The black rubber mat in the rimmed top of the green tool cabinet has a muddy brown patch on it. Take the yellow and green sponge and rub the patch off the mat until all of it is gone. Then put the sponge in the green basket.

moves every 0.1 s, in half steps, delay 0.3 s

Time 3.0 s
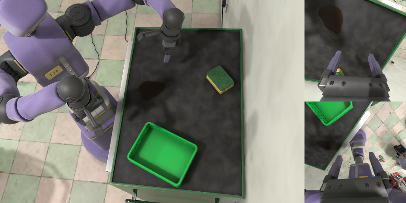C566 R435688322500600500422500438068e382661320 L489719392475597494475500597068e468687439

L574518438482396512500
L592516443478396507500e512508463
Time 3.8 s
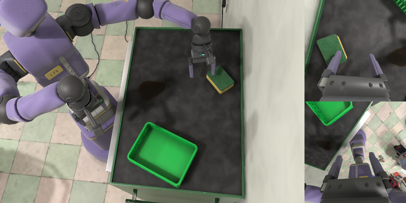C566 R435688322500600500422500438068e382661320 L527728372512583446403499477068e472691425

L522498504496478493500
L507498503
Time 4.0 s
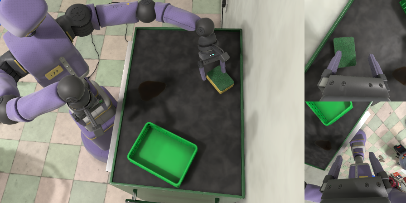C566 R435688322500600500422500438068e382661320 L536729373524581446410498457068e472692422

L498498501501498497500
hold
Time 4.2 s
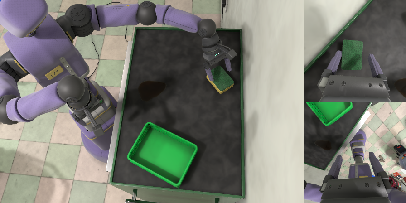C566 R435688322500600500422500438068e382661320 L539729373530579447414499449068e472692421

L493496500
hold
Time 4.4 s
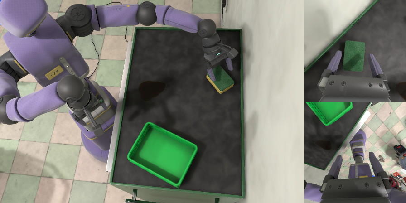C566 R435688322500600500422500438068e382661320 L540729373531579448415499448068e472692421

hold
L491514501499498498500
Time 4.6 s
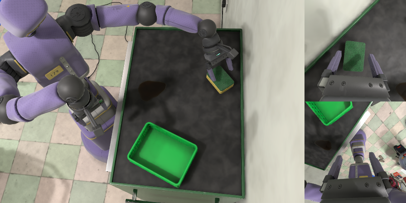C566 R435688322500600500422500438068e382661320 L540729373532579448415500448068e472692421

L491530501
L493534500499500498500
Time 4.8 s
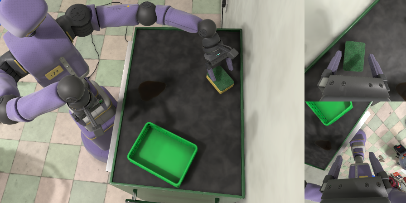C566 R435688322500600500422500438068e382661320 L540729373532579448415500448068e472692421

L493534500
L493528500
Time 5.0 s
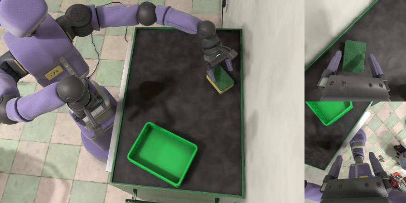C566 R435688322500600500422500438068e382661320 L540733373532579448415500447068e472694421

L492520503500500500497
L492510503
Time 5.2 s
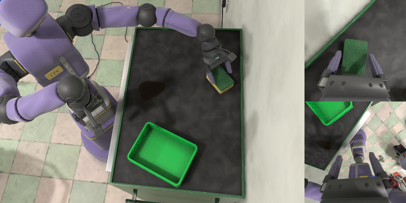C566 R435688322500600500422500438068e382661320 L540737373533578447415500447068e472696421

hold
L493498500500500500497
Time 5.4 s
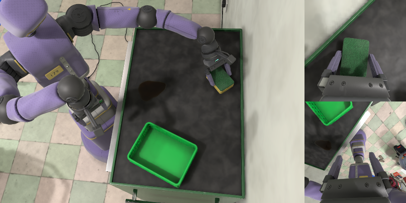C566 R435688322500600500422500438068e382661320 L540739373533578447415500447068e472696420

hold
L491498501499500498497
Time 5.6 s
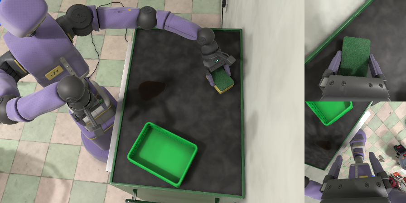C566 R435688322500600500422500438068e382661320 L540740373532578447415500447065e472697420

hold
L494498502500500500497
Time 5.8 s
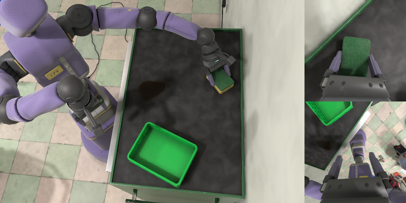C566 R435688322500600500422500438068e382661320 L540740373532579447415500447062e472697420

hold
L493498500500498500497
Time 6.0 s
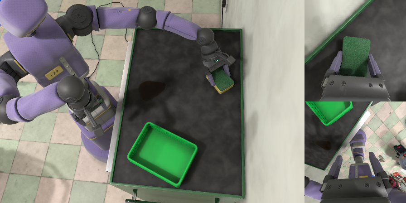C566 R435688322500600500422500438068e382661320 L540740373533578447415500447060e472697420

hold
L492498503500500500497
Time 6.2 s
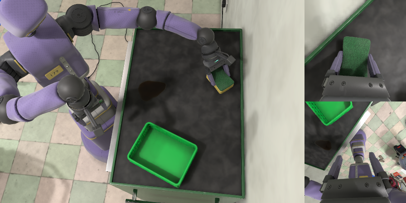C566 R435688322500600500422500438068e382661320 L540740373533578447415500448058e472697420

hold
L493494500
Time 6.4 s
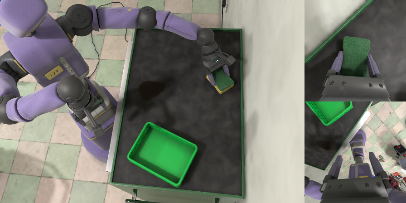C566 R435688322500600500422500438068e382661320 L540740373533578447415500447056e472697420

L491472501
L486450500502502499497
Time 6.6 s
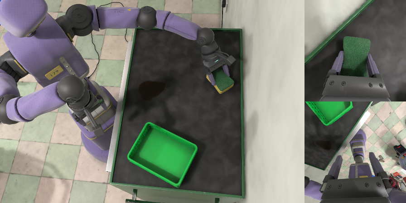C566 R435688322500600500422500438068e382661320 L540740373533578447415500447054e472697420

L473452499502506499496
L459464496499514498500
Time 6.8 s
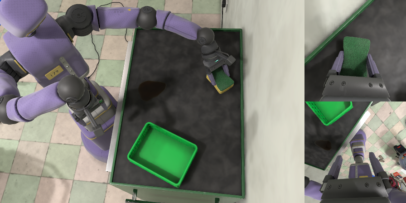C566 R435688322500600500422500438068e382661320 L540738373533578447415500447054e472696421

L439482495497532499500
L421498493500548500500
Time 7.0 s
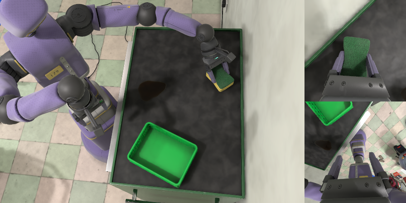C566 R435688322500600500422500438068e382661320 L538733373532579447414500449051e472694424

L405504491500556500500
L397506489498558501500
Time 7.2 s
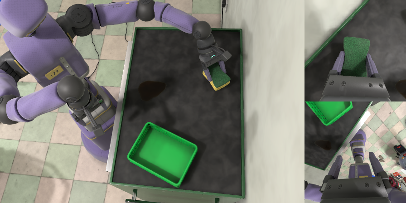C566 R435688322500600500422500438068e382661320 L532731372526578443409500459051e471693429

L393508492499558503500
L393508492501560502500
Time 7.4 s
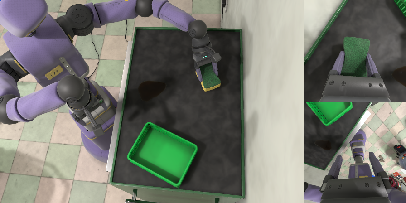C566 R435688322500600500422500438068e382661320 L522731371514578440402501478051e469693434

L396506492500560500500
L399506493498556501500
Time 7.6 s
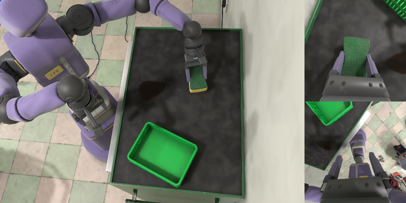C566 R435688322500600500422500438068e382661320 L511732370500578438400500500051e468692438

L410506495498548501500
L431504498498538501500
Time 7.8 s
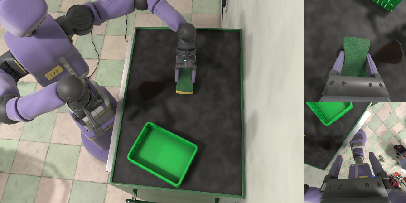C566 R435688322500600500422500438068e382661320 L500733369487579440402501522051e467692440

L461502499499522503500
L486500500
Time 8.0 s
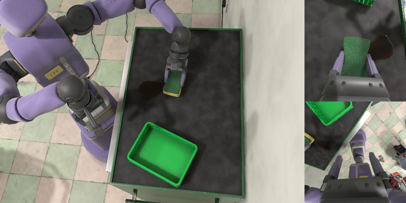C566 R435688322500600500422500438068e382661320 L490734369476579443408501540051e467692441

L496498501500502500500
L496498501
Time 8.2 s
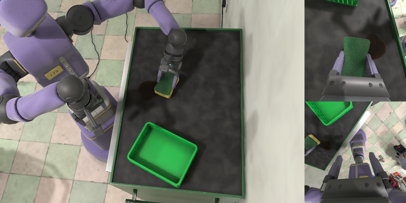C566 R435688322500600500422500438068e382661320 L486735369470578445412500548051e467692441

hold
L496502501
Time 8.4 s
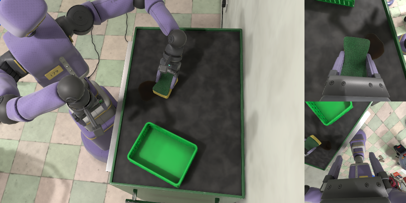C566 R435688322500600500422500438068e382661320 L485735369470578446413500549051e467692440

L497520499
L494536502
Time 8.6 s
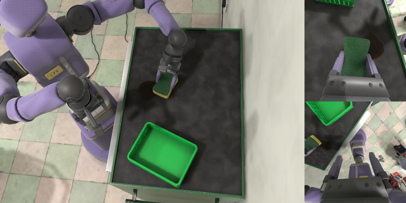C566 R435688322500600500422500438068e382661320 L485735369470578446413500549051e467692440

L482532509
L468520517
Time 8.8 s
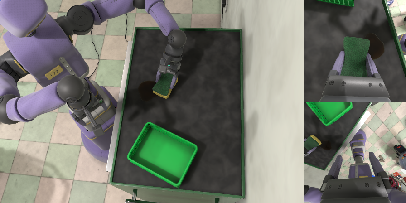C566 R435688322500600500422500438068e382661320 L485737368470578446413500549051e467693440

L448510530
L430506539
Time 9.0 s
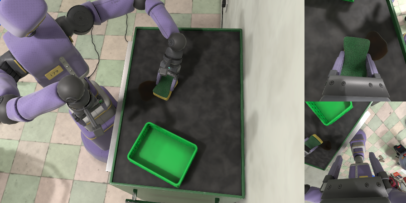C566 R435688322500600500422500438068e382661320 L484741369470578445413500549051e466693441

L422504542
L423502539
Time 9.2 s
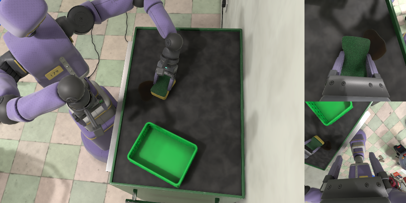C566 R435688322500600500422500438068e382661320 L479742372470578445412501548051e465690445

L431502527e481480525
L445502511
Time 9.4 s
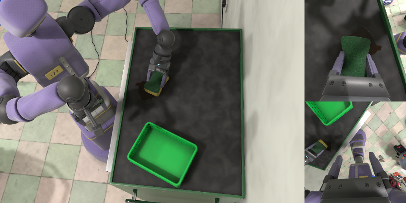C566 R435688322500600500422500438068e382661320 L472742376471578445412501548051e461685450

L469502482
L496502457
